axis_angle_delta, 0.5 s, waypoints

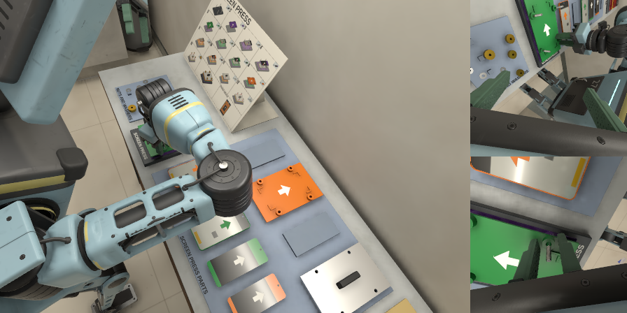R 404 -9 888, 0 0 -100, -93 -38 0, 28. L 485 263 1069, -30 -69 -66, -50 -48 72, 110. Base. Camera 219 -501 1631, 39 39 -83, 81 -58 10

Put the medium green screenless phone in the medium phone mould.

right position: 0.0 -1.4 3.2; rotation: 0.01 0.01 1.00 3.1
base: 0.0 0.0 0.0
